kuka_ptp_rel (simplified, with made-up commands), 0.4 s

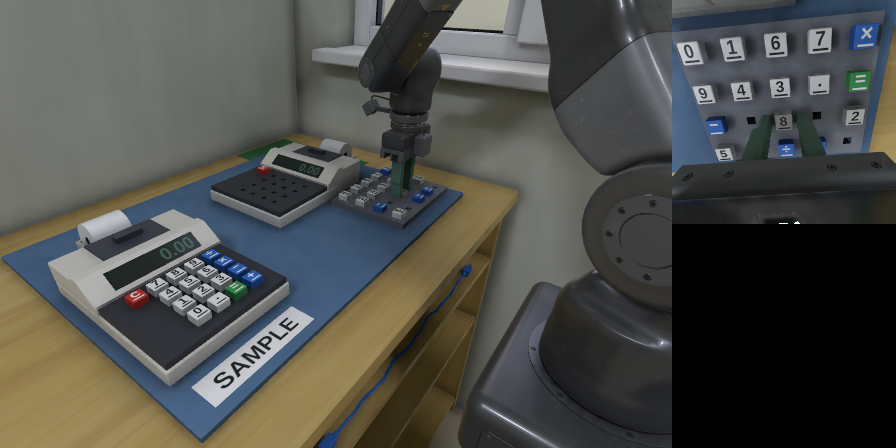R joints 23 43 94 0 43 -26, 464 -245 40, 0 0 -100, 4 -100 0, 30. Torso joints 414. Base. Camera 113 409 377, 54 -68 -50, -78 -62 1

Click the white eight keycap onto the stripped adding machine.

PTP_REL {A1 -0.02, A2 0.27, A3 -0.10, A4 0.03, A5 -0.08, A6 0.00}
GRIP(0.0)
